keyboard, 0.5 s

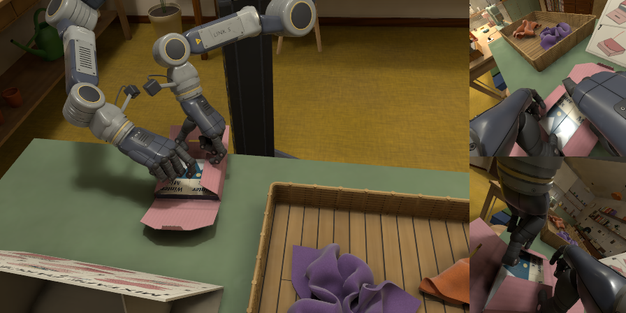R -175 610 572, 26 96 -11, 88 -28 -38, 35, tips 16 12 111, 16 82 113, 6 43 74, -10 40 66, -22 40 59. L -133 612 631, -30 94 -16, -87 -20 45, 35, tips 15 -12 111, 15 -81 113, 6 -44 74, -10 -40 66, -21 -39 60. Base. Camera 661, -6 70 71, 100 8 0

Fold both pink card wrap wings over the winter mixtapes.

R> a3 f8 w1 k3 l8 thumb 0 -1 0 L> a1 f5 w1 i6 e3 j11 index 0 -3 0
